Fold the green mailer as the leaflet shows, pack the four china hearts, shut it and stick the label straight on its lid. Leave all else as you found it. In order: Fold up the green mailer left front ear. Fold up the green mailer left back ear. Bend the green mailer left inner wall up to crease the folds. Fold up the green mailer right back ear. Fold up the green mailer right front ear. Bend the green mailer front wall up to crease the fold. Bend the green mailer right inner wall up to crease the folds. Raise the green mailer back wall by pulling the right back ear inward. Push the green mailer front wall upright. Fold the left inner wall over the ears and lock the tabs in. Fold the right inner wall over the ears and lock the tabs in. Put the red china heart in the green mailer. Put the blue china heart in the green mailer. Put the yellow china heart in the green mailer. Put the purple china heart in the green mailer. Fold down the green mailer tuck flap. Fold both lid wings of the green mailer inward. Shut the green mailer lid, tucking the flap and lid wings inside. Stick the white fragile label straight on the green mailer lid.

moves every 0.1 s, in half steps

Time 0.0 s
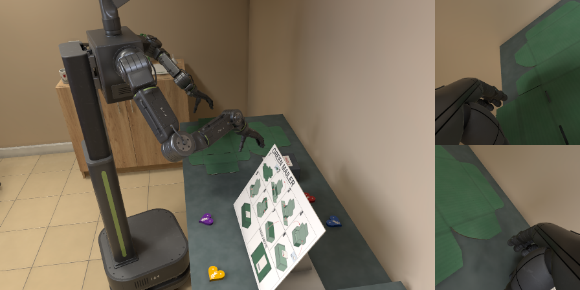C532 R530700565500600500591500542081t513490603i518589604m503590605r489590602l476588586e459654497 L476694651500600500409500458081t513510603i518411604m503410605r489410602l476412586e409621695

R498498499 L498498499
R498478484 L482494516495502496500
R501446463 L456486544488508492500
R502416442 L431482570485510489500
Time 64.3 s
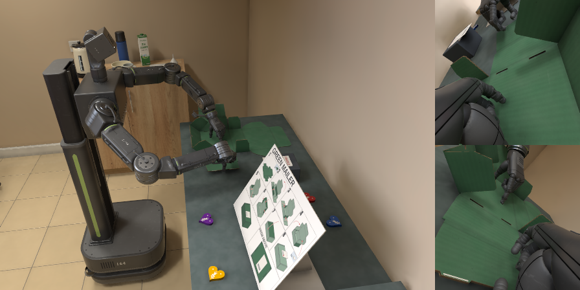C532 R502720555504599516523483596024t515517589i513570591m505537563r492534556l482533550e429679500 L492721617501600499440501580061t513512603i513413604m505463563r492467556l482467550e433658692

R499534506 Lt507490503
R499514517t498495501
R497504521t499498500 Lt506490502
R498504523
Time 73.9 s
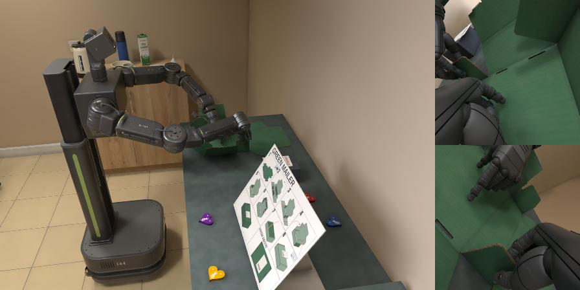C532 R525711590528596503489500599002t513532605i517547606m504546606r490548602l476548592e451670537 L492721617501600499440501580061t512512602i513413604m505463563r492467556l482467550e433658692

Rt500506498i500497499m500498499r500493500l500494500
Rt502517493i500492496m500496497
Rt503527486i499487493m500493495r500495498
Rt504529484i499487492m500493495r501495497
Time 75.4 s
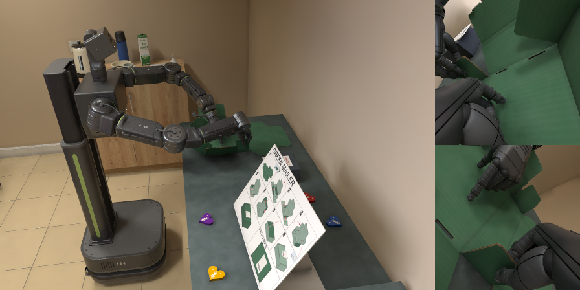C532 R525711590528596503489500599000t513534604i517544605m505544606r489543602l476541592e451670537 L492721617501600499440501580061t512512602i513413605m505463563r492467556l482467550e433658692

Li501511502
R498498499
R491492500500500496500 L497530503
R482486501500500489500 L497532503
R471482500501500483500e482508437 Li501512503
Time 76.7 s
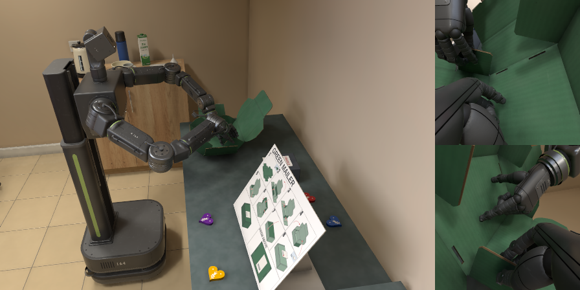C532 R511707590554584506490500599000t510533605i520543605m503543605r489543602l476541592e440676512 L492721617501600499441501580061t513512602i513413604m505463563r492467556l482467550e434658692

R456530500503500479500
R462532501502500481500
R471530502502500486500t509530484i496486493
R481524503
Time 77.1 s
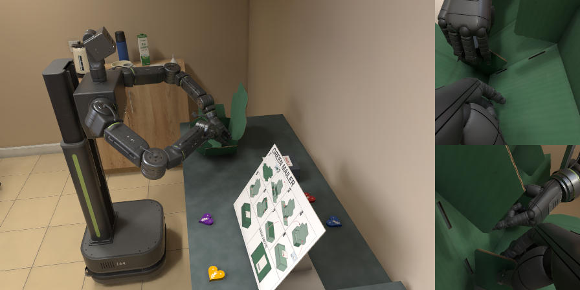C532 R504711590566575507490500599000t510533604i519544606m504543605r489542602l476541592e434679507 L492721617501600499441501580061t512512602i513413604m505463563r492467556l482467550e434658692

hold
hold
Rt511529484 Lt504495501
hold
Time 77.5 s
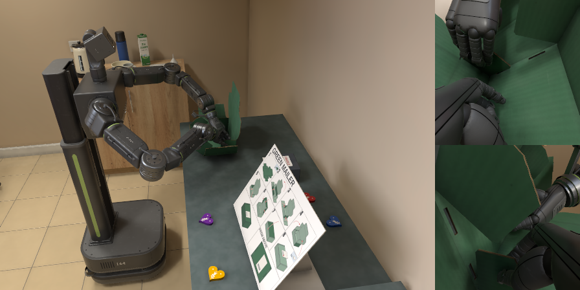C532 R502712591567574507490500599000t510534604i514544605m504544605r489542602l476541592e433680506 L492721617501600499440501580061t512512602i513413604m505463563r492467556l482467550e434658692

hold
L497502503
L497472503
L497442503
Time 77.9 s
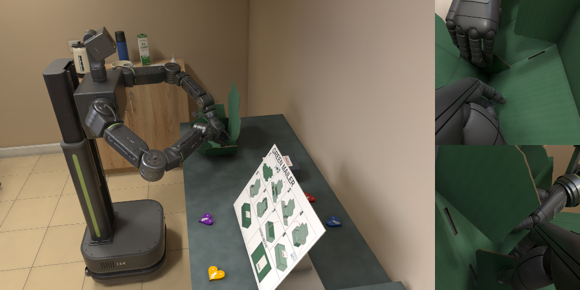C532 R503712591567574507489500599000t511535604i514545605m504544605r489542602l476541592e433680506 L492720617500600500440500580056t515509603i513416605m505463563r492467556l482467550e433658692

L497420501t501499501
L496434500t497502501i499493499
Ri503483492 Lt497503500i499488497
L498488499i499489497
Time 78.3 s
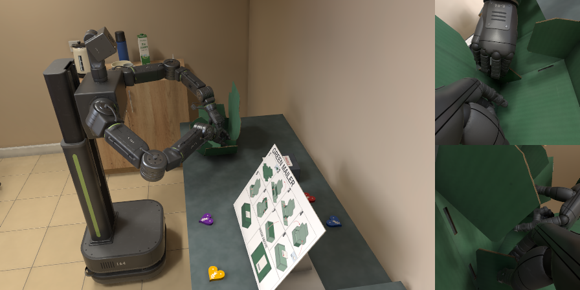C532 R503712591567574507489500599000t511535604i514545605m504544605r489542602l476541592e433680506 L491710617500600500440500580057t514510603i513417606m505463563r492467556l482467550e433653694

hold
hold
Li500499500
hold
hold
L497500501
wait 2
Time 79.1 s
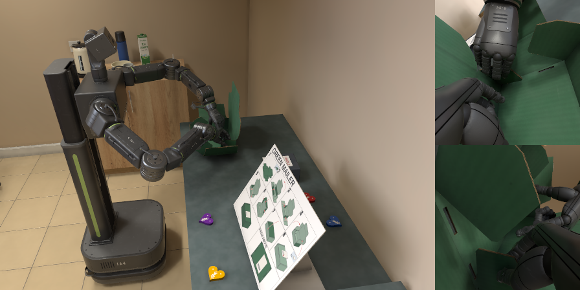C532 R503712591567574507489500599000t511535604i515545606m504544605r489542602l476541592e433680506 L491710617500600500440500580061t513511603i513411604m505463563r492467556l482467550e433652694

L497500501
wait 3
Rt511528484i501483491r501496498
Li502500500m499499509r500501504l501501501
Li503500500m499492526r499499520l502504510
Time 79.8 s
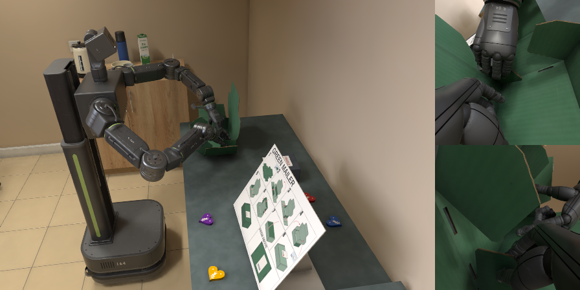C532 R503712591567574507489500599000t512535604i517545605m504544605r489542602l476541592e433680506 L491710617500600500440500580060t513511603i513412604m505464565r492467557l482467551e433652694

Li504499500m498469539r498477542l499492531
Lm499450531r498450541l494465538
Li502497499m499456515r499450524l493445523
Lm500478502r500465504l493455505
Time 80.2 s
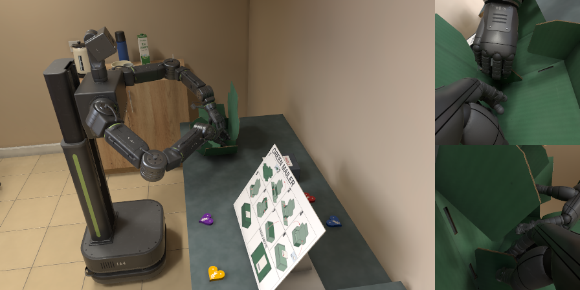C532 R503712591567574507489500599000t513535604i518545605m504544605r489542602l476541592e433680506 L491710617500600500440500580081t513511603i517412605m503419606r490426604l477437592e433652694

Lm500491500r500484498l500480496
Lm500497500l501492496
L496498498t500493502i500502501m500502500r500501499l501502501
L469484490494496499500t500487502i500508501m500510500r500508500l500508503e494484513
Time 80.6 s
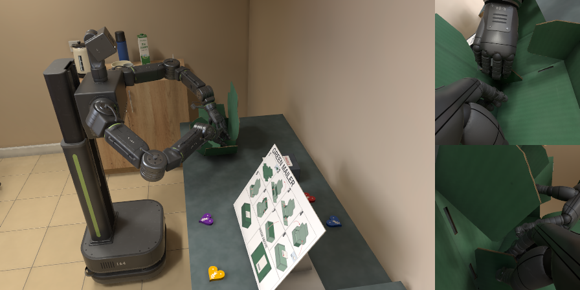C532 R503712591567574507489500599000t513535604i518545605m504544605r489542602l476541592e433680506 L491710617500600500440500580081t513509604i517413605m503412606r490411602l477415587e433652694

L437468478489490500500t500485501i500511500m500511500r500512500l500510504e482476529
L409458468483486499500t500489500i500510500m500511500r500512500l500508503e477476536
L395458461481484498500t500493499i500508499m500510499r500511500
L390468457479484497500t500494500i500503500m500504500
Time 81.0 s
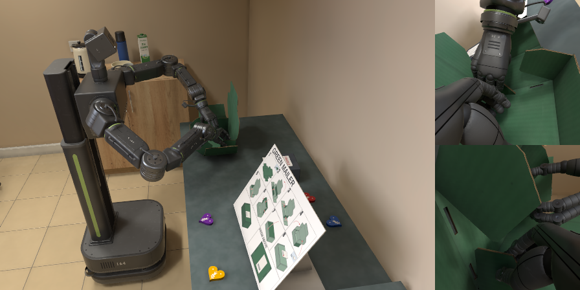C532 R503712591567574507489500599000t513535604i518545605m504544605r489542602l476541592e433680506 L480704613501600493435506576055t513494605i517426605m503426605r490426602l476426592e430649699

L387480453478482499500t500498500i501500500m500501500r500501500
L388496452478482499500t500497500i500502500m500501500r500501500
L388510452480482500500t500489499i500507500m500504500
L390526452480484500500t499500500i499500500m500501500
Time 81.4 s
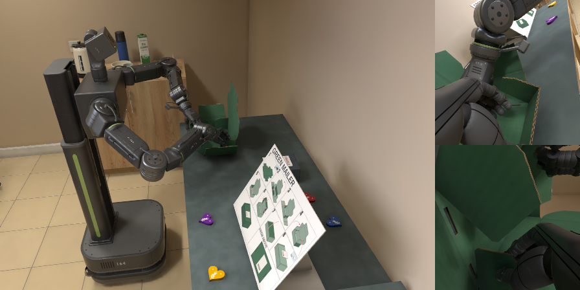C532 R503712591567574507489500599000t513535604i518545605m504544605r489542602l476541592e433680506 L464702606504598483429514569049t513490605i518428605m503428605r490428602l477427592e427654702

L393538456480484500500t500504500i500499500m500501500
L398550458480486500500i500498500e493594481
L407558463483486499500
L456558476487490499500
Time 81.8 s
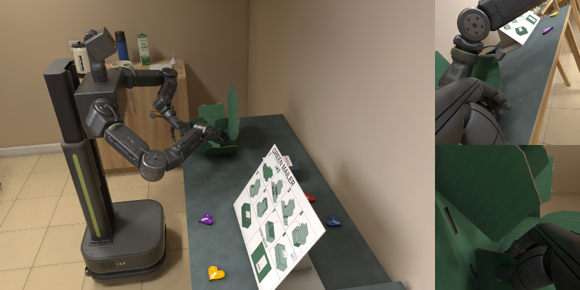C532 R503712591567574507489500599000t513535604i518545605m504544605r489542602l476541592e433680506 L445710598506596472423522559049t513491605i517429605m503429605r490429602l477427592e426669700

L511552490
Rt509527485i498482491m500493497 L538536499
L531520503
hold
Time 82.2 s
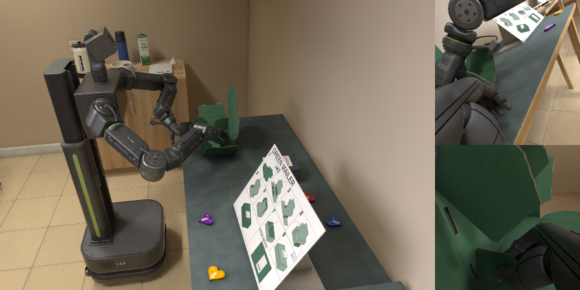C532 R503712591567574507489500599000t513535604i518545605m503544605r489542602l476541592e433680506 L447717596507595469421524557050t513492604i517429605m503429605r490429602l477427592e425675699

hold
hold
L511494500
L522488501
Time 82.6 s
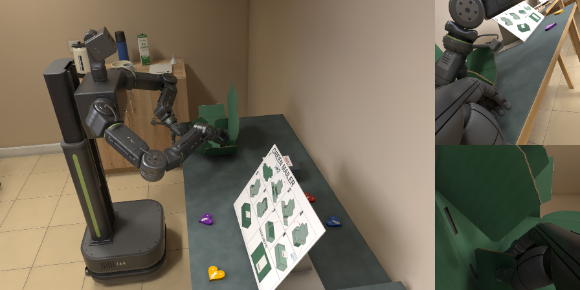C532 R503712591567574507489500599000t513535604i518545605m503544605r489542602l476541592e433680506 L448716596507595469421524557050t513492604i517429605m503429605r490429602l477427592e425675699

L528482502
L528480502l501502500
L525482503e510474498
L527482503
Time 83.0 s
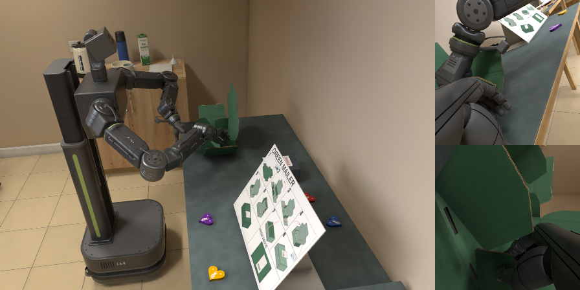C532 R503712591567574507489500599000t513535604i518545605m503544605r489542602l476541592e433680506 L452713597507595469421524557050t513492605i517429605m503429605r490429602l478430592e426672699

L530484502l499498499
L531488503l499497499
L530492502l498496499
R500506500500500500500i498481490 L527498503
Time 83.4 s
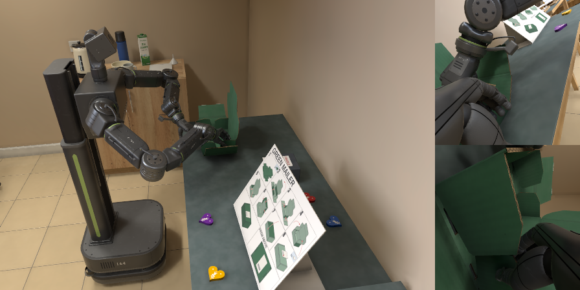C532 R503712591567574507489500599000t513535604i518545605m503544605r489542602l476541592e433680506 L457712597507595469421524557050t513492605i517429605m503429605r490429602l477428592e427668699

R501506498499500497500 L527500503l499497499
R502506496501500492500 L523504504l499497499
R500508496501500483500 L517504501
R499508497503500475500 L509506500
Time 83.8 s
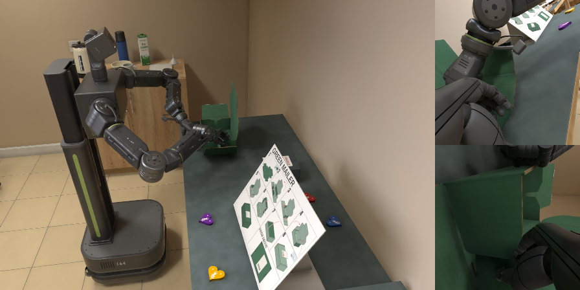C532 R503712590571570508489500599000t513535604i518545605m503544605r489542602l476541592e432680505 L461712598508595469421525556050t513492605i517429605m503429605r490429602l477427591e427668699

R496508498504500467500
R496508498506500463500 L500502500
R496508498506500463500
R496508498505500465500t508527486r502494498
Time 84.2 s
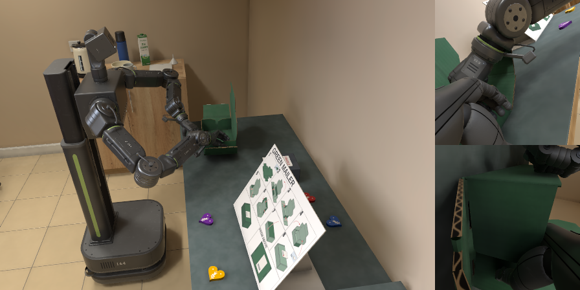C532 R503713590583554509489500599000t514535604i518545605m503544606r489543602l476541592e428685504 L461713597508595469421525556050t513492605i517429605m503429605r490429602l477427591e427668698

R496506500502500470500
R496506500502500477500 Ll499499500
hold
Rt502528485i499484493m501491495r500495497
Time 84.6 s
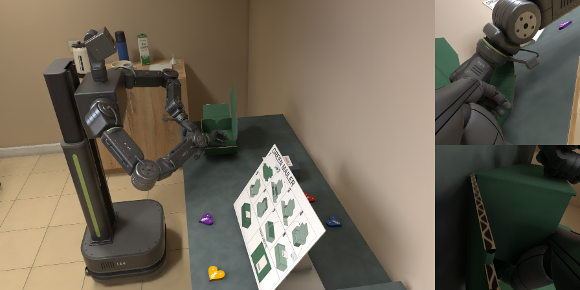C532 R503712590588546510489500599000t514535604i518545605m503544606r490543603l476541592e425688503 L461712597507595469421525557050t513492605i517429605m503429605r490429602l477426591e427668698

R496510498 Ll499500500
hold
Ll499501500
hold
R498508499501500487500 L491500500l500500501
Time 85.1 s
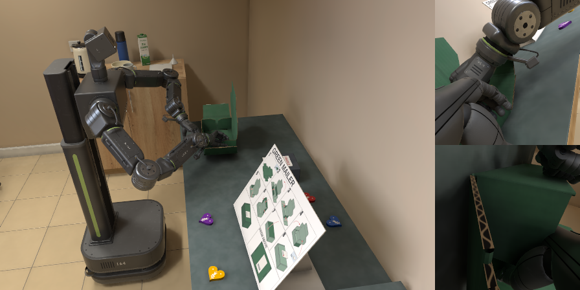C532 R503712590588547510489500599000t512535604i515545605m504544606r489543603l476541592e425688503 L461713597507595469421525557050t513492605i517429605m503429605r490429602l476427591e427668698

R498508499502500486500 L477500498l500500501
R501508498 L462484496
L459456494l500499499e505476504
L475428511
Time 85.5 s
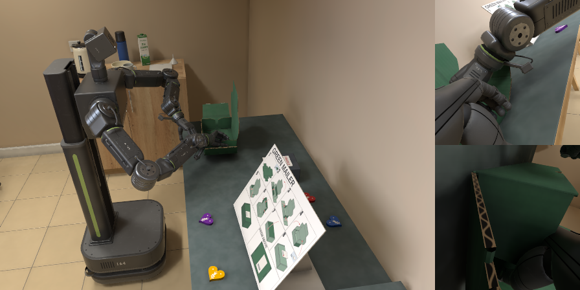C532 R504712590589545510489500599000t512535604i515545605m504544606r489544603l476541592e425689503 L456709597508595469421525557050t513492605i517429605m503429605r490429602l476427592e427668699

L505412537500502500500l500500499
L532408565498504499500
L548412583496506498500
L555416593
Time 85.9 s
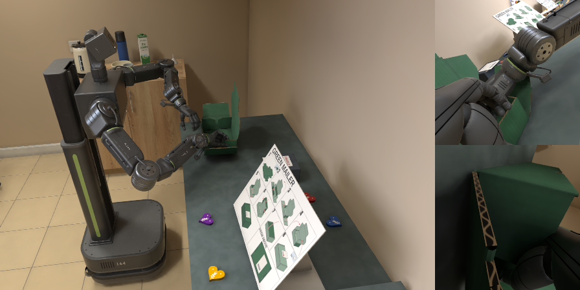C532 R504712590589545510489500599000t512535604i515545605m504544606r489544603l476541592e425689503 L461695607507595468423525558050t513492605i517429605m503429605r490429602l477427591e423656707

L557422598495504498500
L557430602495504498500
L559438608494504495500
L559450612492502494500
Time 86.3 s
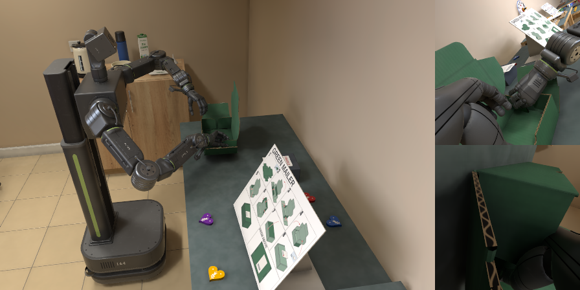C532 R504712590589545510489500599000t512535604i515545605m504544606r489544603l476541592e425689503 L470683624508593465424529559050t513492605i517429605m503429605r490429602l477427591e413647717

L559460617492502494500
L558472619490502493500
L559482621490504493500
L557496622490504493500e466530522
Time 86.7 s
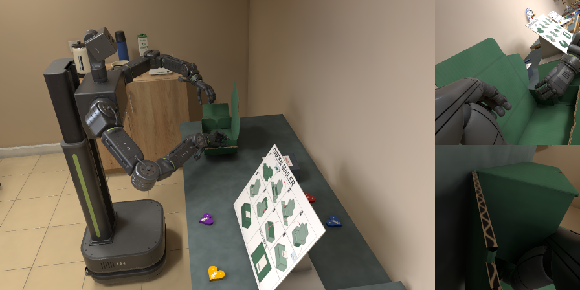C532 R504712590589545510489500599000t512535604i515545605m504544606r489544603l476541592e425689503 L481679643511591460426535558050t513492605i517429605m503429605r490429602l477427591e403647723

L554508623491504491500e471532515
L550520622491504487500
L546534622491504485500
L541546619490506482500
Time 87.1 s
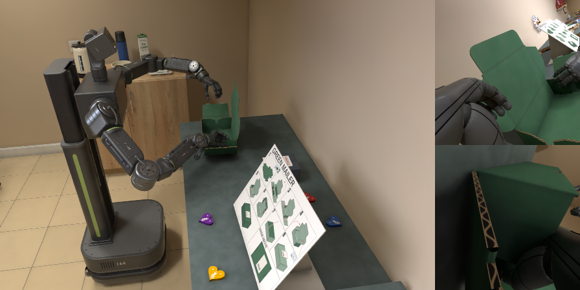C532 R504712591589545510489500599000t512535604i515545605m504544606r489544603l476541592e425689503 L489682664515588454430542558050t513492605i517429605m503429605r490429602l476427591e399654725

L536560615493508481500
L526574608495512476500
L516588600500516471500
L503596585502518466500e505582480
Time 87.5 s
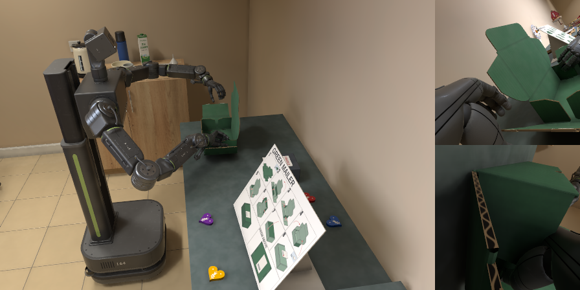C532 R504712591589545510489500599000t512535604i515545605m504544606r489544603l476541592e425689503 L494692679522584450439551560050t513492605i517429605m503429605r490429602l476427591e398663724

L490602566506522463500e498588475
L482588545508520468500e497576477
L485556524
hold
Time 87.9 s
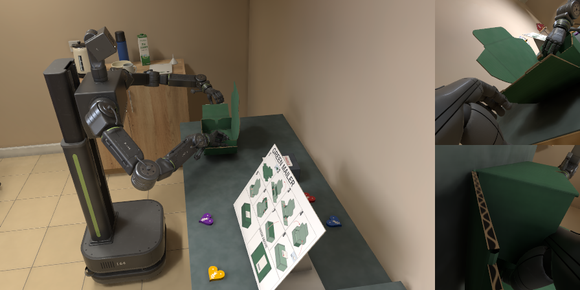C532 R504712591589545510489500599000t512535604i515545605m504544606r489544603l476541592e425689503 L492707689531581450456559567050t513492605i517429605m503429605r490429602l476427591e398676721

hold
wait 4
L499498497
hold
L500498496
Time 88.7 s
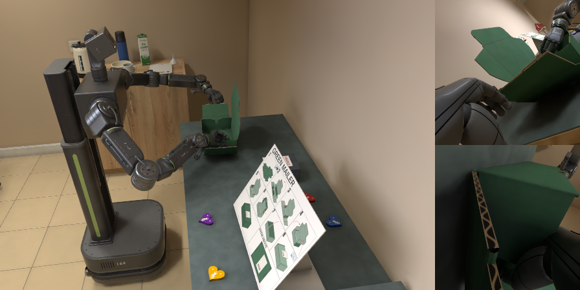C532 R504712591589545510489500599000t512535604i515545605m504544606r489544603l476541592e425689503 L492707689532581450456559568050t513492605i517429605m503429605r490429602l476427591e398676720

hold
L499498497
hold
hold
L498506460500498500500
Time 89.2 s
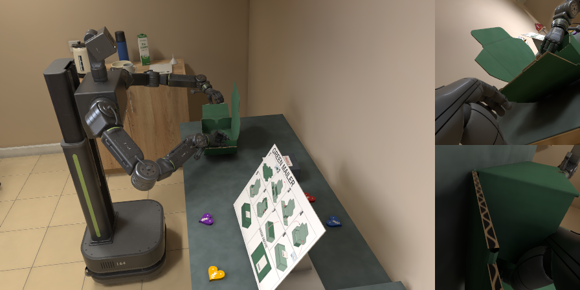C532 R504712591589545510489500599000t512535604i515545605m504544606r489544603l476541592e425689503 L492707689532581450456559568050t513492605i517429605m503429605r490429602l476427591e398676720

L498510422
L500486397500496500500
L501456400499498497500
L502442409497498497500e505484504
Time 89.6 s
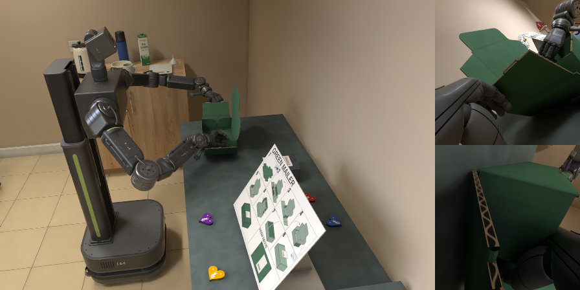C532 R504712591589545510489500599000t512535604i515545605m504544606r489544603l476541592e425689503 L493706676532581451455559567050t513492605i517429605m503430605r490429602l476427591e397677721

L502450413494498495500e511488500
L503470416493498497500
L504484414492498494500
L504498414492498494500
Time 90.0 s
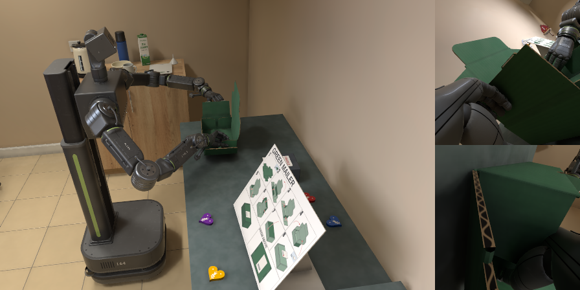C532 R504712590589545510489500599000t512535604i514545605m504544606r489543603l476541592e425689503 L493700660535578448456563564050t513492605i517430605m503430605r490429602l476427591e399675720

L503508416492496494500
L501518424494496495500
L502522433494498495500i501500500
L501524445
